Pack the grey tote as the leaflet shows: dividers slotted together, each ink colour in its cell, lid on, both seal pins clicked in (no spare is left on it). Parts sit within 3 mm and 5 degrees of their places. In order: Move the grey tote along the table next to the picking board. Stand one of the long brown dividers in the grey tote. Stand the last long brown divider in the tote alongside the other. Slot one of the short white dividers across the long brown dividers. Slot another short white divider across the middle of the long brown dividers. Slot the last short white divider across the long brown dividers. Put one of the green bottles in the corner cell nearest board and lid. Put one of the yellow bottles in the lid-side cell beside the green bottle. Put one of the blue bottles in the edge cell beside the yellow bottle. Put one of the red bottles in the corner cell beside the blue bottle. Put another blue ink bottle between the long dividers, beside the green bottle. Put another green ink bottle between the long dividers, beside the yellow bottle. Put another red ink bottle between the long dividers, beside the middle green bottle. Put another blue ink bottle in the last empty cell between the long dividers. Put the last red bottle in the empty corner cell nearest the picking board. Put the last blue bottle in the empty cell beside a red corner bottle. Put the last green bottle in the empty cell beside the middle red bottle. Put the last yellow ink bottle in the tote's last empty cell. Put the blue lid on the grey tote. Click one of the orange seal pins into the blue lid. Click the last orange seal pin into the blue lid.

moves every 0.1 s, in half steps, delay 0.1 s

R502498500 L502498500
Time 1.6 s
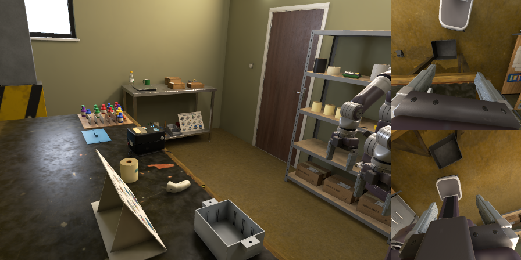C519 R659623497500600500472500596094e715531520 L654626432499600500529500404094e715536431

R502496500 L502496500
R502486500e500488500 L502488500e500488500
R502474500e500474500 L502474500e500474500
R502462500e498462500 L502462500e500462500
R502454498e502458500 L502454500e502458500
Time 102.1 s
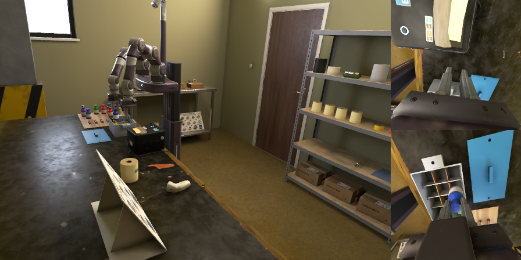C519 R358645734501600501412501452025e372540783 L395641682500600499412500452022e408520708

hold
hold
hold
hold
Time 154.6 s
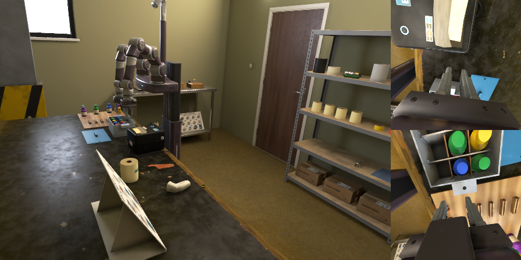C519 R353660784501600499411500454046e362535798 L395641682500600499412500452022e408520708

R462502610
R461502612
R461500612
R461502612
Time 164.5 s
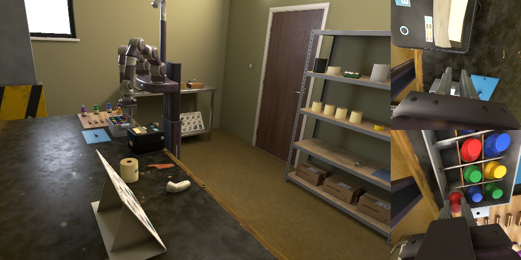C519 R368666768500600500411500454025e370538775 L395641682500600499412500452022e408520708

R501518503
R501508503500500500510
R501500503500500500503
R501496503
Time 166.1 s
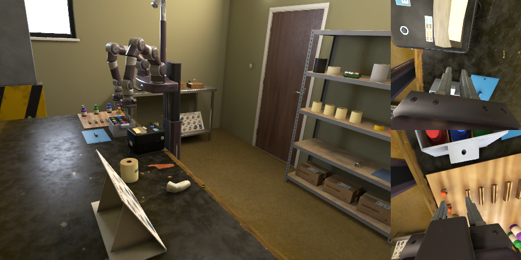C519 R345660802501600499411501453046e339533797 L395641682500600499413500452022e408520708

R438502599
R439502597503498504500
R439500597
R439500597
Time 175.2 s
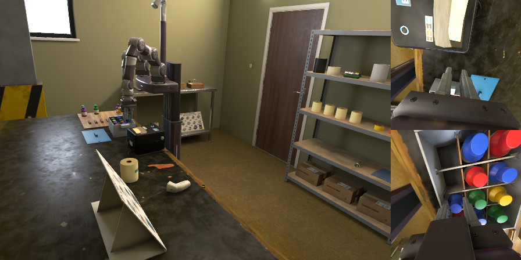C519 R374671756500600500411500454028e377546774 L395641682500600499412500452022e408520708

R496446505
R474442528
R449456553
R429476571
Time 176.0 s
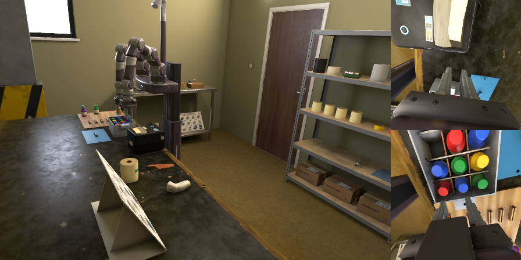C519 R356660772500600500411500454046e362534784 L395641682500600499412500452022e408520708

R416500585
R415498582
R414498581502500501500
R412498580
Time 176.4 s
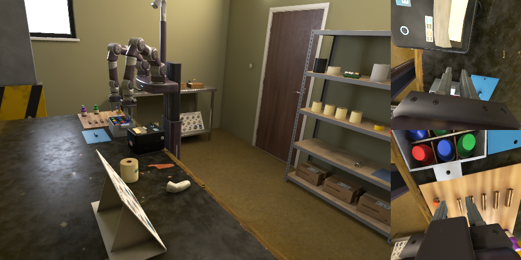C519 R340661790501600499412500453046e344533795 L395641682500600499413500452022e408520708

R412496580
R412496580
R414498581502498501500
R411498582
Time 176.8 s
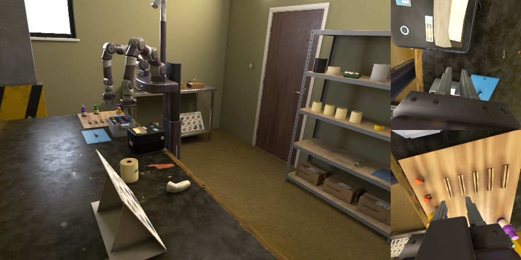C519 R323661806500600500412500453046e330533810 L395641682500600499413500452022e408520708

R411496582
R411496582
R409496581
R414496581
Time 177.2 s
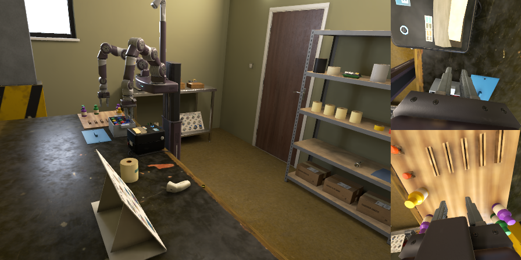C519 R306661823500600500412501452046e318534826 L395641682500600499412500452022e408520708

R416498585
R419500584502498501500
R423500579
R440498562
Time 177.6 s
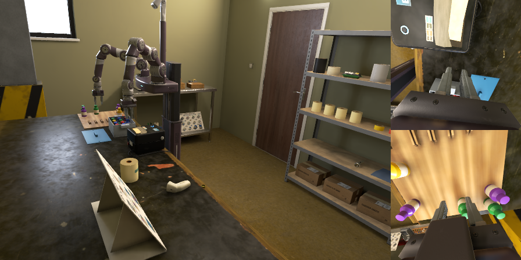C519 R288661839501600500412501452046e314538841 L395641682500600499412500452022e408520708

R460496543
R481498522
R494500508
hold
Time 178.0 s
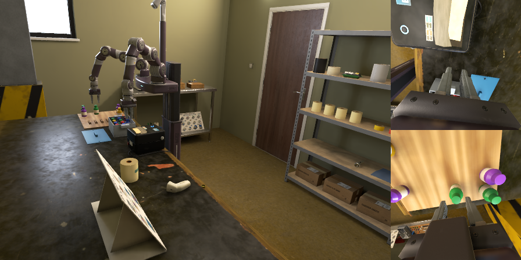C519 R278661849501600500412501452046e312542848 L395641683500600499412500452022e408520708

hold
R502498501
hold
hold
hold
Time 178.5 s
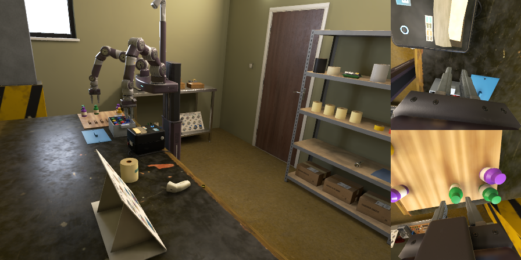C519 R278661849500600500412501452046e312542848 L395641682500600499412500452022e408520708

R503498499
hold
R504498500
hold
hold
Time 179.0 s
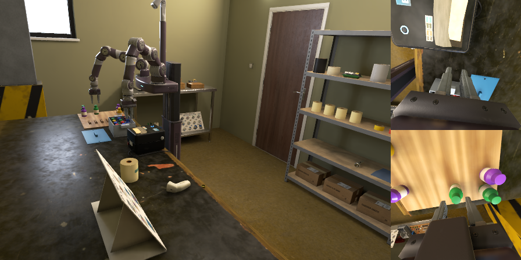C519 R279661848500600500412501452046e312542848 L395641682500600499412500452022e408520708

hold
R501520503500500500496
R501540503
R501544503
R501534503
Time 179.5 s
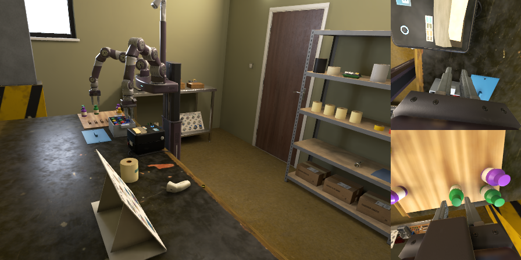C519 R279665849501600500412501452042e311546848 L395641682500600499412500452022e408520708

R502518501
hold
hold
R502498501499500502460
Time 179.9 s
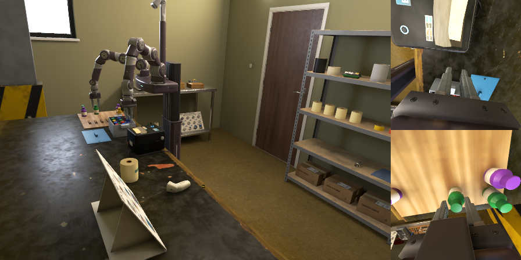C519 R278670849501600500412501452042e310550848 L395641682500600499412500452022e408520708

R502498501499500502460
R502498501500500500470
hold
R502494501
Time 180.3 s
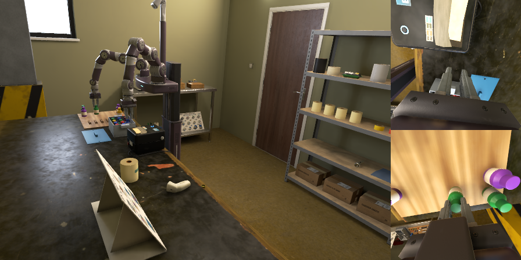C519 R279670849500600500412500452025e310550848 L395641682500600499412500452022e408520708

R502474501
R502448501
R502420501
R505400498
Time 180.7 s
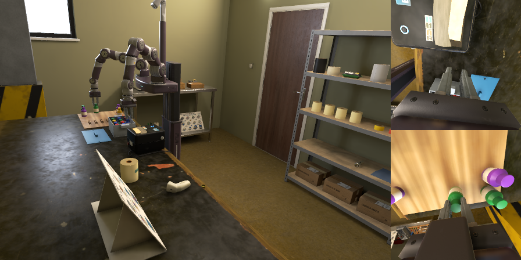C519 R278665849500600500412500452025e311545848 L395641682500600499412500452022e408520708

R515396487
R530408474
R552442451
R570476431
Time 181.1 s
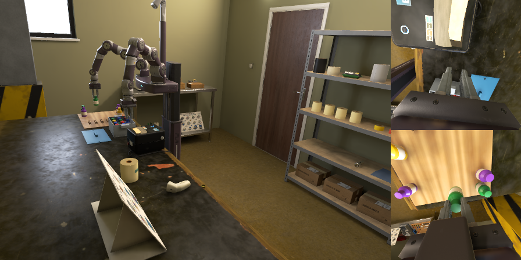C519 R281646846500600500412500452025e318528846 L395641683500600499412500452022e408520708

R579496420
R581500421
R583502422498502499500
R581502421
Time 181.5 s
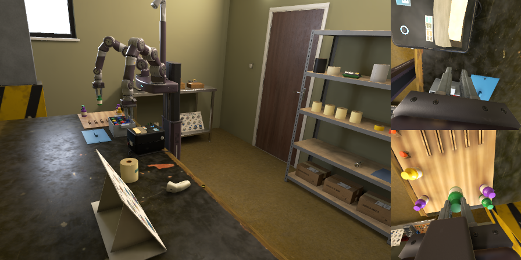C519 R296643831500600501412500452025e324521835 L395641682500600499412500452022e408520708

R584502420
R584500420
R581500421
R581502421
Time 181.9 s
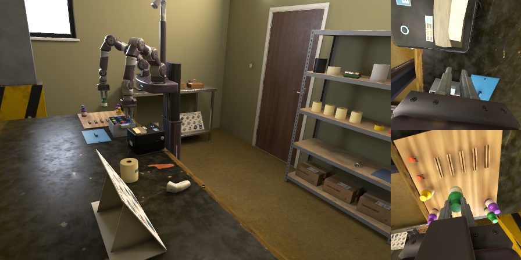C519 R312643814499600501412499453025e331518821 L395641682500600499412500452022e408520708

R581502421
R581500421
R583500422499502497500
R585502423
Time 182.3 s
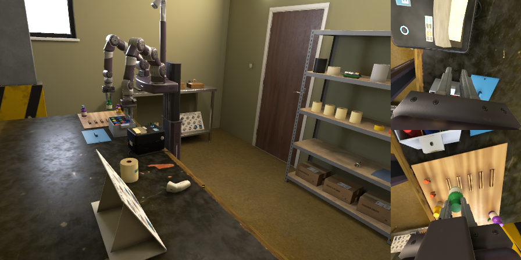C519 R328643797499600501412500453025e341517807 L395641682500600499412500452022e408520708

R583502422
R583502422
R580500423
R580500423
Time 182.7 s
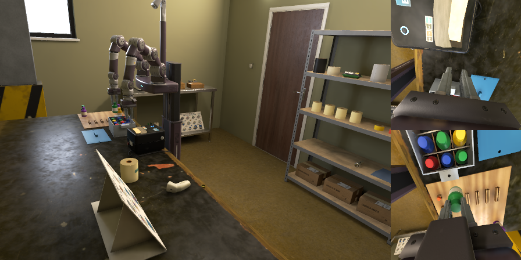C519 R344644781500600501411500454025e354518794 L395641682500600499412500452022e408520708

R581500421
R583500422
R583500422498502499500
R580500423
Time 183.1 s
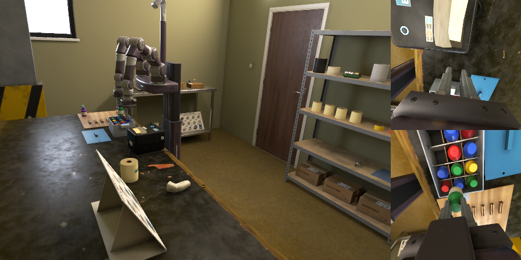C519 R361644764499600501411500454025e369520785 L395641682500600499412500452022e408520708

R575500429
R567500437
R548498454
R530496474
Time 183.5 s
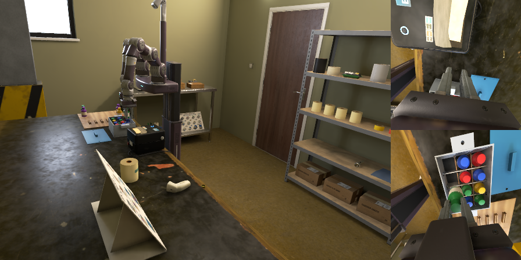C519 R376645749499600501411500454025e381524780 L395641682500600499412500452022e408520708

R514496489
R506498496
R504500500
hold
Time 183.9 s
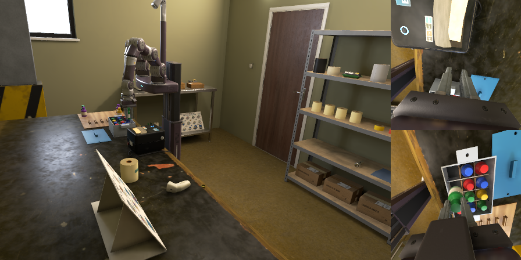C519 R380645745500600501411500454025e383525778 L395641682500600499412500452022e407520708

R501500503
hold
hold
hold
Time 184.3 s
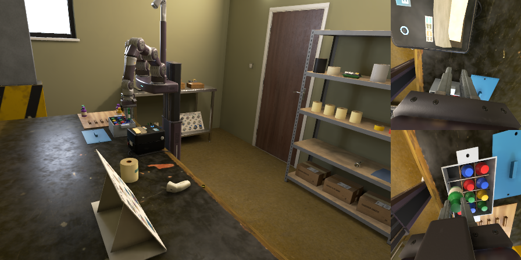C519 R380645744500600500411500454025e383526778 L395641682500600499413500452022e408520708

hold
hold
R500498504
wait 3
R501518503499500497500
R502542501
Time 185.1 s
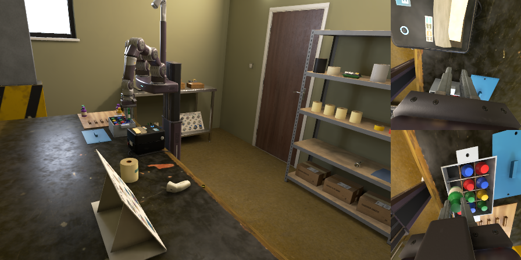C519 R380645745500600500411500454025e383526778 L395641682500600499412500452022e408520708

R502564501
R500574500
R501578503
R501574503
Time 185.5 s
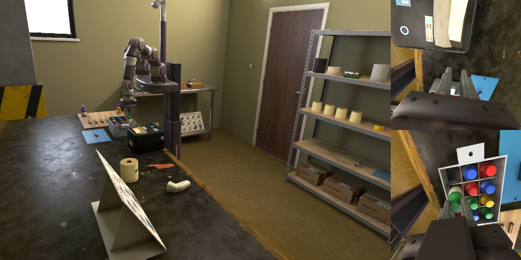C519 R380657744501600501411501454025e382536774 L395641682500600499412500452022e408520708

R501558503
R501536503
R501518503
R501506503498500499510
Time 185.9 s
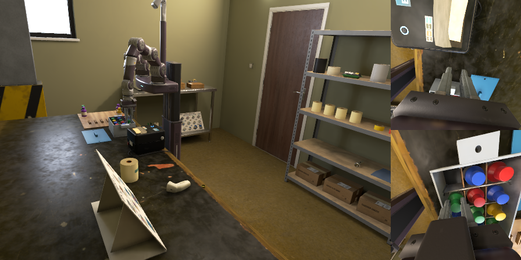C519 R380670744501600500411501454025e382547770 L395641682500600499412500452022e408520708

R501500503498500499503
R500494504
R500472504
R497448507
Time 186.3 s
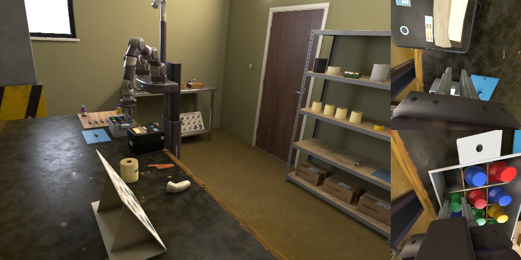C519 R380671744501600500411501454028e382547770 L395641682500600499412500452022e408520708

R485444533
R469456565
R458476591
R453492600502500501518e456474515 Le503502499
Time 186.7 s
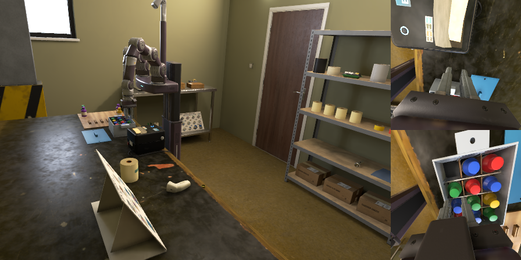C519 R377661751501600499411501454028e379537774 L395641682500600499412500452022e408520708

R458500591e457486515
R467500575 Le502500496
R471502571500498500500
R466502581
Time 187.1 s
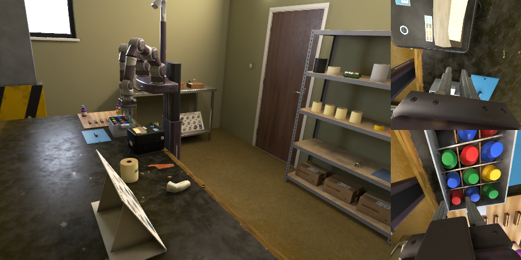C519 R368660768501600500411501454046e371533779 L395641682500600499412500452022e408520708

R459504598
R453502610502500501500
R452502612
R451502610
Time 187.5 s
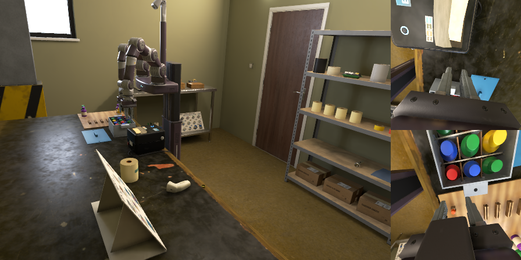C519 R360660786502600499412501453046e364533797 L395641682500600499412500452022e408520707

R451504610501498503500
R453502610
R452502612
R453502610e445498565
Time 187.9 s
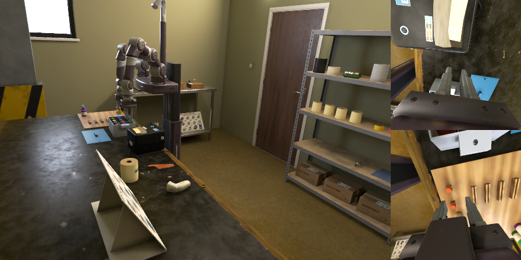C519 R349660807502600499412501452046e359534818 L395641682500600499413500452022e408520707

R453504610504500502500e435498558
R460504596e441498550
R470502570e457498540
R488500545
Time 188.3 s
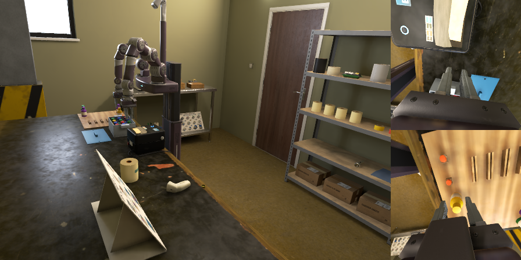C519 R339661828502600499412501452046e352535834 L395641682500600499412500452022e407520707

R497502521
hold
hold
hold
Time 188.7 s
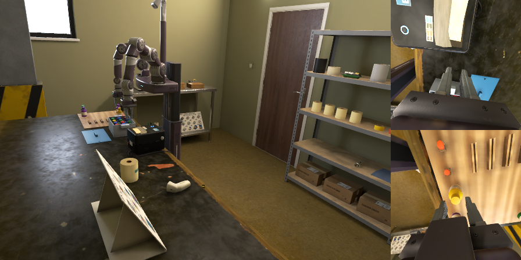C519 R337661833501600500412501452046e348534836 L395641682500600499413500452022e407520707

hold
hold
hold
hold
R502500501
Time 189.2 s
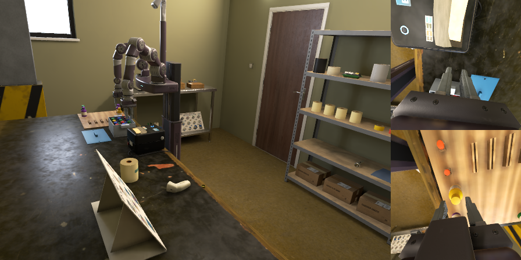C519 R338661833501600500412501452046e347534836 L395641682500600499412500452022e407520707

hold
hold
hold
R502520505500498500496
R500540509
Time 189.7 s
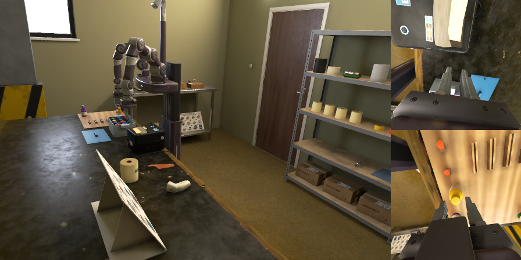C519 R338661833501600500412501452046e347534836 L395641682500600499412500452022e407520707

R501544507
R500532504
R501518503
hold
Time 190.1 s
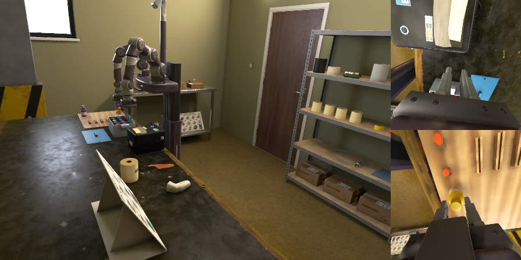C519 R337669834501600500413501451042e346542836 L395641682500600499412500452022e407520707

hold
R504498502499500502460
R502498501499500502460
R501498503500500500464
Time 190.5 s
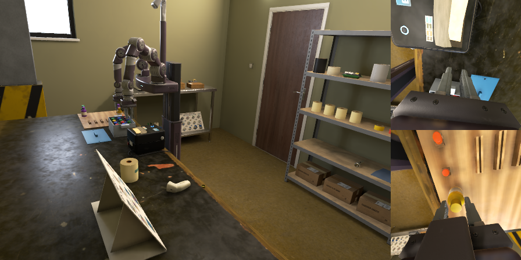C519 R338670834501600500413501451036e347543836 L395641682500600499412500452022e407520707

hold
R501494503
R500474500
R502448501
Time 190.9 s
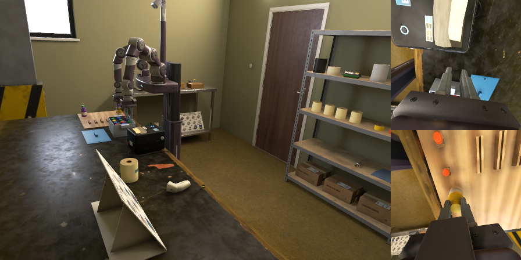C519 R338670834501600500413501451025e346543836 L395641682500600499412500452022e407520707

R502420501e493420497 Le502500501
R504402500
R511400485
R521414465
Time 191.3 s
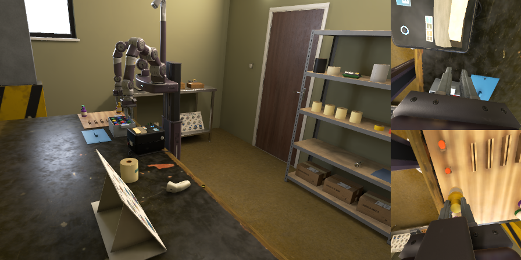C519 R338655834500600500413500451025e348528836 L395641682500600499413500452022e407520707

R534446436
R544478410
R552498398
R552500398
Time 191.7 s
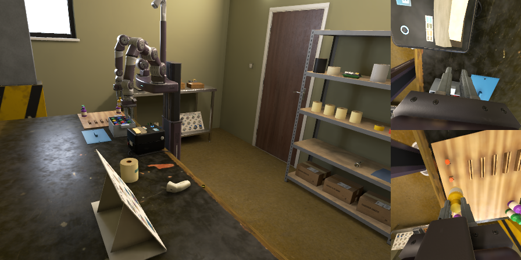C519 R343643822500600501413500452025e355516828 L395641682500600499412500452022e407520707

R550500398498502499500
R550498398
R552498398
R550498402
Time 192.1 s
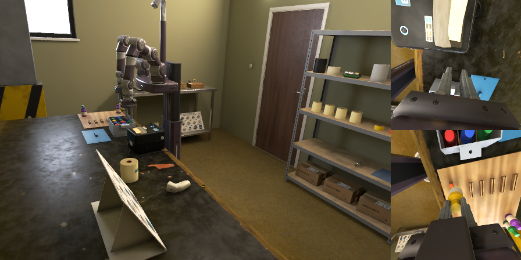C519 R353644800500600501412501452025e362517811 L395641682500600499412500452022e407520707

R540500424
R529500447
R520498463
R519498465
